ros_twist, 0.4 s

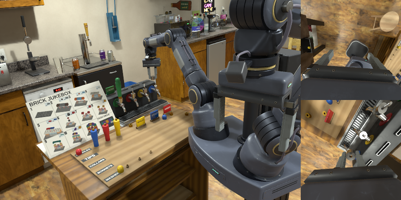R 93 -755 215, 0 1 -100, 86 -52 0, 29. L 330 369 429, 0 0 -100, 42 -91 0, 110. Base. Camera 631 677 674, -31 -87 -38, -93 36 -8

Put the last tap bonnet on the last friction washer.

right_twist: {linear: {x: -0.047, y: -0.047, z: -0.022}, angular: {x: 0.00, y: 0.01, z: 0.48}}
right_gripper: {position: 0.018}
left_twist: {linear: {x: 0.000, y: 0.000, z: 0.000}, angular: {x: 0.00, y: 0.00, z: 0.00}}
left_gripper: {position: 0.110}
cmd_vel: {linear: {x: 0.000, y: 0.000}, angular: {z: 0.000}}
